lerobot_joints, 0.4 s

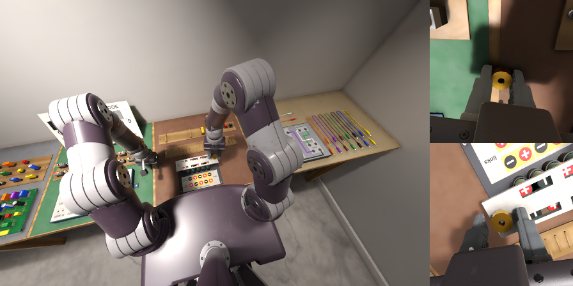R joints -18 21 18 120 10 29 -156, 325 -83 99, -16 3 -99, 26 97 -1, 37. L joints 10 31 27 111 2 10 -20, 375 242 16, 0 -1 -100, -14 -99 1, 24. Torso joints 738. Base. Camera 10 -14 749, 51 -11 -85, -22 -98 0
{"right_j1.pos": -18.1, "right_j2.pos": 21.2, "right_j3.pos": 17.5, "right_j4.pos": 120.4, "right_j5.pos": 9.7, "right_j6.pos": 29.0, "right_j7.pos": -155.5, "right_grip.pos": 40, "left_j1.pos": 9.8, "left_j2.pos": 31.1, "left_j3.pos": 27.5, "left_j4.pos": 111.2, "left_j5.pos": 1.5, "left_j6.pos": 10.3, "left_j7.pos": -19.5, "left_grip.pos": 26, "t1.pos": 737.7, "forward.pos": 0.0, "left.pos": 0.0, "turn_left.pos": 0.0}

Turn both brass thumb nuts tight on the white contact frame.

{"right_j1.pos": -21.1, "right_j2.pos": 17.7, "right_j3.pos": 19.2, "right_j4.pos": 124.9, "right_j5.pos": 3.3, "right_j6.pos": 20.1, "right_j7.pos": -146.9, "right_grip.pos": 40, "left_j1.pos": 9.5, "left_j2.pos": 28.8, "left_j3.pos": 26.7, "left_j4.pos": 112.5, "left_j5.pos": 1.4, "left_j6.pos": 12.2, "left_j7.pos": -17.1, "left_grip.pos": 16, "t1.pos": 737.9, "forward.pos": -0.1, "left.pos": -0.2, "turn_left.pos": 0.0}
